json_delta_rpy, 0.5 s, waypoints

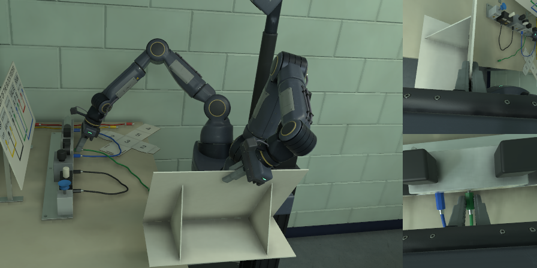R 618 -282 897, 42 0 -91, 0 -100 0, 14. L 239 488 1202, 56 -43 -71, -3 -87 50, 3. Base. Camera 612 1436 1788, -26 -87 -42, -96 24 10

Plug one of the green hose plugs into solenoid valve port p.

{"right": {"position": {"x": 1.9, "y": -0.5, "z": -2.0}, "rotation": {"roll": 0.1, "pitch": -1.0, "yaw": 0.0}, "grip": 0.00}, "left": {"position": {"x": 1.9, "y": -0.5, "z": 0.0}, "rotation": {"roll": 0.0, "pitch": 0.4, "yaw": -0.6}, "grip": 0.00}, "base": {"forward": 0.1, "left": -0.5, "turn_left": 0.0}}
